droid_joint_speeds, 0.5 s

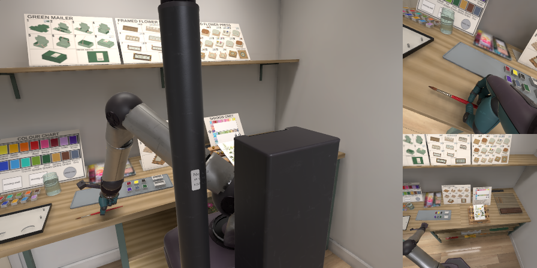R joints -49 55 -18 91 -141 2 -169, 568 353 14, 1 27 -96, 100 -3 0, 0, tips 17 36 106, 19 53 108, 7 44 65, -10 41 58, -21 40 53. Torso joints 690. Base. Camera -360 254 580, 89 -36 -27, -38 -92 -4

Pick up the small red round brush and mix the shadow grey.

[-0.05, -0.06, -0.07, 0.02, 0.01, -0.07, 0.01, 1.00, 0.000, 0.000, 0.000, 0.000, 0.000, 0.000, 0.000, -0.002, 0.003, 0.000, 0.000, 0.000, -0.001, 0.001, 0.002, 0.000, 0.000, 0.000, 0.000]
